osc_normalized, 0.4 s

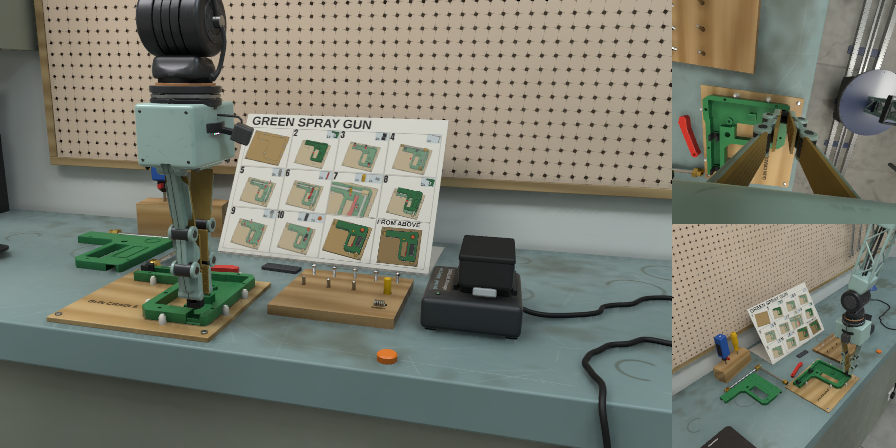R 656 -2 71, 0 0 -100, -100 0 0, 13. Camera -65 -395 349, 94 25 -24, 26 -97 1

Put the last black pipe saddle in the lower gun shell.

[0.002, 0.001, -0.002, 0.000, 0.000, 0.000, 0.99]
